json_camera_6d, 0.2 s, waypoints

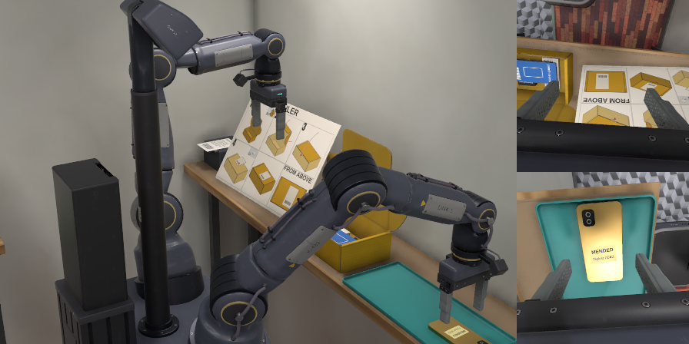R 418 284 1594, 1 92 38, -86 20 -47, 82. L 25 -115 2030, 0 93 38, -50 -33 80, 110. Base. Camera 939, -1 -93 -38
{"right": {"position": [0.418, 0.284, 1.594], "rotation": [0.512, 0.325, -0.795, -0.859, 0.201, -0.471], "gripper": 0.082}, "left": {"position": [0.025, -0.115, 2.030], "rotation": [-0.866, 0.192, -0.461, -0.499, -0.325, 0.803], "gripper": 0.110}, "base": [0.000, 0.000, 0.000]}

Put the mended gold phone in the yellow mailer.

{"right": {"position": [0.418, 0.307, 1.603], "rotation": [0.504, 0.320, -0.802, -0.864, 0.193, -0.466], "gripper": 0.082}, "left": {"position": [0.025, -0.115, 2.030], "rotation": [-0.866, 0.192, -0.461, -0.499, -0.325, 0.803], "gripper": 0.110}, "base": [0.000, 0.000, 0.000]}
